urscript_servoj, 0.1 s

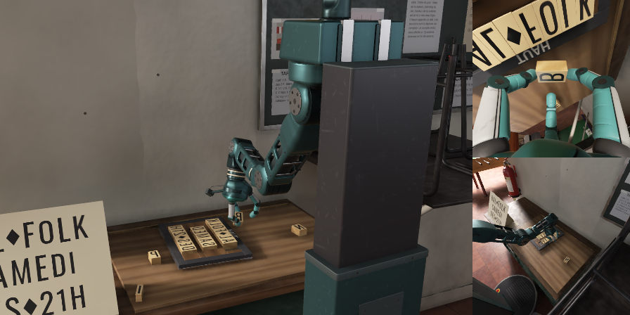R joints 7 36 65 15 -112 55, 581 -80 92, 21 -31 -93, 49 -79 38, 50, tips 0 -34 152, 31 18 152, -26 15 151. Torso joints 697. Base. Camera -847 669 765, 86 -43 -28, -45 -89 1
servoj([0.1280, 0.6263, 1.1413, 0.2638, -1.9523, 0.9545])
rq_move(168)
set_thumb([0.000, -0.034, 0.152])
set_index([0.031, 0.018, 0.152])
set_middle([-0.026, 0.015, 0.151])
set_torso([0.697])
set_base([0.000, 0.000, 0.0000])

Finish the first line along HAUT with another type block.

servoj([0.1104, 0.5680, 1.2458, 0.4061, -1.9151, 1.4064])
rq_move(193)
set_thumb([0.000, -0.030, 0.152])
set_index([0.026, 0.015, 0.151])
set_base([0.000, 0.000, 0.0003])
